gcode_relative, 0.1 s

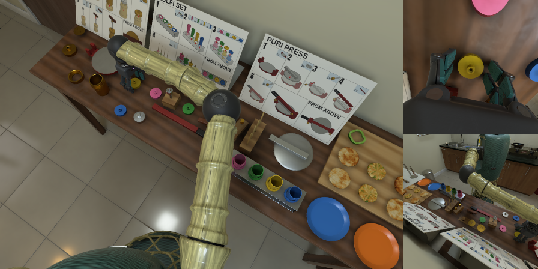R 888 55 18, 0 1 -100, -84 55 1, 70. Base. Camera 207 -256 1043, 38 1 -93, -1 -100 -1

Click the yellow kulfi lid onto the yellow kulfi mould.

G91 G1 X0.0 Y0.0 Z0.0 A0.0 B0.0 C0.0 S43.4
